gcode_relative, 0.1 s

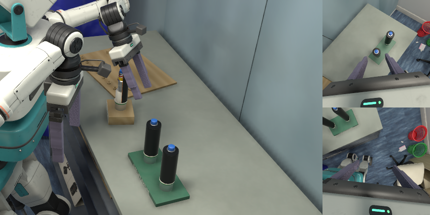R 300 -279 1152, 0 0 -100, 0 -100 0, 128. L 426 136 1053, 44 -12 -89, -25 -97 1, 68. Base. Camera 557 -1138 1864, -4 83 -56, 99 12 10

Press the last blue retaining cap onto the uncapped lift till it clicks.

T2 G91 G1 X-1.4 Y0.1 Z0.5 A0.0 B-0.1 C0.0 S67.9
